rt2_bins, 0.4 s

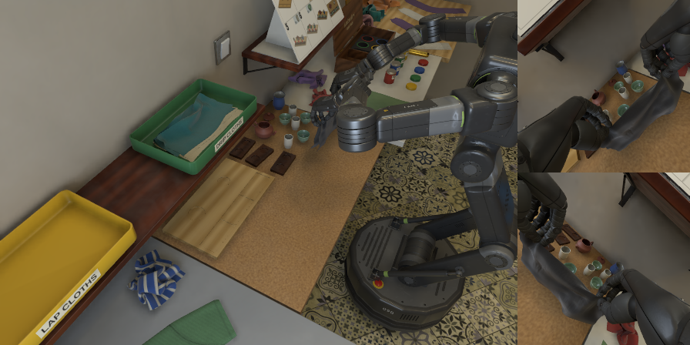R 476 -98 159, 3 3 -100, 98 18 4, 0, tips 18 49 121, 25 59 125, 4 55 123, -12 53 122, -27 55 110. L 472 81 171, 3 -3 -100, -98 20 -3, 0, tips 15 -49 121, 25 -56 125, 4 -56 124, -13 -52 122, -27 -54 109. Base. Camera 131 1159 1047, 34 -60 -72, -87 -49 0

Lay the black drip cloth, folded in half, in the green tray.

0 127 128 123 128 128 128 255 128 128 128 128 128 128 128 128 128 128 128 128 128 128 128 127 128 122 128 128 128 255 128 128 128 128 128 128 128 128 128 128 128 128 128 128 128 128 128 128
